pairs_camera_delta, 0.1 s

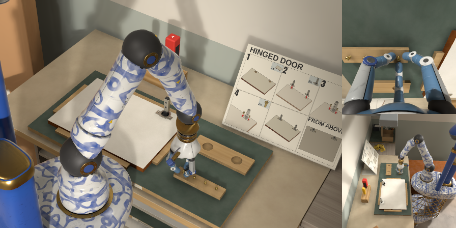R 40 177 1813, -5 73 68, -47 -62 63, 18, tips 0 -17 147, 15 9 147, -15 9 146. Base. Camera 1411, 4 -73 -68

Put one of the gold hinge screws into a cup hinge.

position x=+0 y=+2 z=+1 rotation rx=+0.0 ry=+0.1 rz=+0.0 grip=+1 thumb thumb_x=+0 thumb_y=-1 thumb_z=+0 index index_x=+0 index_y=+0 index_z=+0 middle middle_x=+0 middle_y=+0 middle_z=+0
